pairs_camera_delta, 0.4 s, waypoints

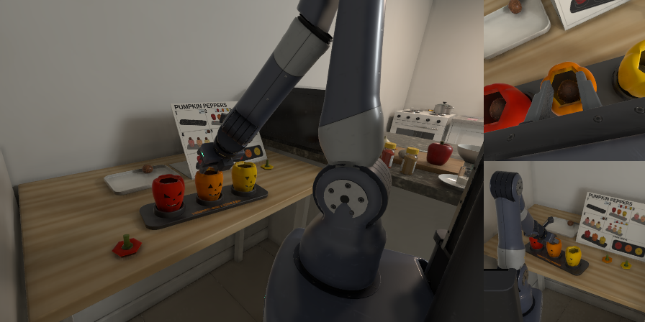R -94 21 701, -42 44 79, 84 -15 53, 35. Base. Camera 1237, 5 -94 -33

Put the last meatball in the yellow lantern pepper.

position x=+0 y=-14 z=-5 rotation rx=+0.0 ry=+0.0 rz=+0.1 grip=+1 | base forward=+0 left=+0 turn_left=+0.0
